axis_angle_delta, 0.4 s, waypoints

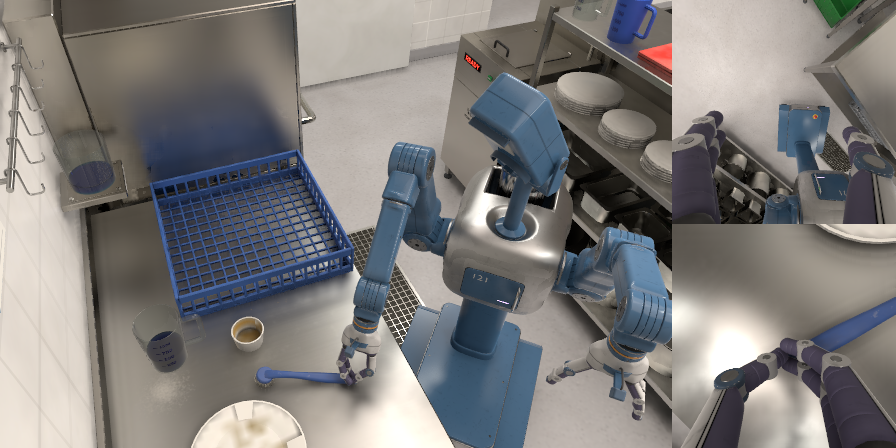R 553 -246 31, 40 -1 -92, -3 -100 0, 0, tips 0 -4 145, 12 4 146, -12 4 146. L 549 225 300, 0 0 -100, 0 -100 0, 126, tips 0 75 145, 12 -74 147, -12 -74 147. Camera 1198 -9 1218, -66 -29 -70, -40 92 0

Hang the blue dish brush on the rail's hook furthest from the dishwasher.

right position: 0.2 -0.3 1.4; rotation: 0.43 0.38 -0.82 1.2; gripper: 0.7; thumb: 0.0 -1.4 0.1; index: 0.0 1.3 0.1; middle: 0.0 1.3 0.1
left position: 0.1 0.0 0.0
